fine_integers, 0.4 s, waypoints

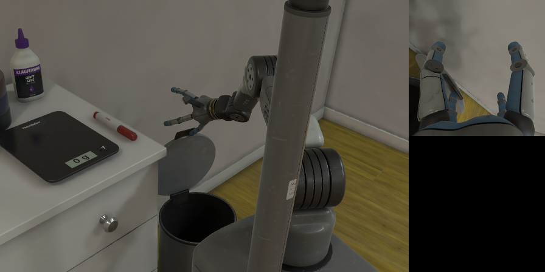R 650 -130 672, 86 24 -45, 32 -94 12, 126, tips 0 -73 123, 72 0 123, 0 72 123, -72 0 124. Camera -458 552 1408, 70 -48 -53, -54 -84 5
64974,-12984,67215,-25569,-5184,-16128,12610,0,-7263,12319,7239,0,12327,0,7240,12327,-7171,0,12418

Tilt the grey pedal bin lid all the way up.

68796,-13091,67515,-25575,-5184,-16185,12610,0,-7253,12323,7235,0,12329,0,7235,12329,-7230,0,12297
